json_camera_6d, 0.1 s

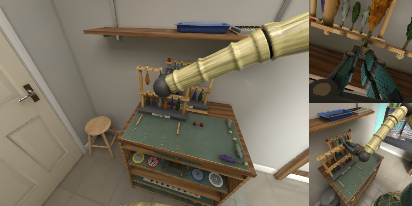R 115 -196 675, 34 -56 76, -94 -20 27, 16. Camera 648, 0 -80 -60
{"arm": {"position": [0.115, -0.196, 0.675], "rotation": [0.004, 0.803, 0.596, -0.942, -0.197, 0.272], "gripper": 0.016}}

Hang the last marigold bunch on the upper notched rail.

{"arm": {"position": [0.119, -0.207, 0.690], "rotation": [0.004, 0.803, 0.595, -0.942, -0.197, 0.272], "gripper": 0.014}}
